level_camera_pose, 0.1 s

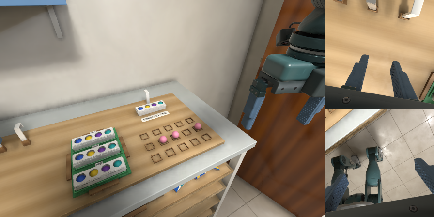R 222 194 235, 0 100 0, 99 0 12, 110. L -483 324 293, -3 100 5, 89 1 46, 38. Base. Camera 450, 0 58 81, 100 0 0
R555549309500600500599500512110 L379581323497600505589501546038 B500500500

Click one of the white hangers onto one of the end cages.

B492525500
